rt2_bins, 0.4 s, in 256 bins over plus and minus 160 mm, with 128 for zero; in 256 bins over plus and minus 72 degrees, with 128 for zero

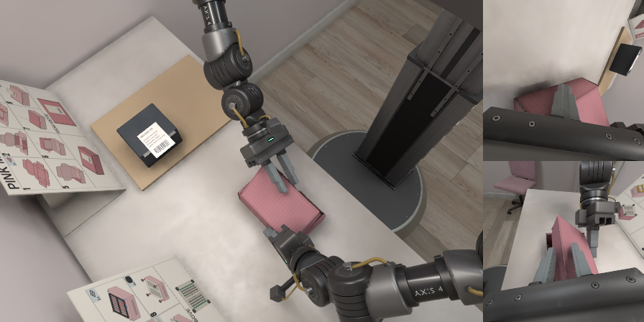R 443 -60 116, 17 86 -47, 95 -1 32, 28. L 538 -17 37, -1 -74 -67, -1 -67 74, 0. Base. Camera 658 107 864, -22 -34 -91, -74 67 -7

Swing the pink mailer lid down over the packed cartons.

0 121 128 117 127 110 128 191 128 128 128 128 128 128 255 128 128 128
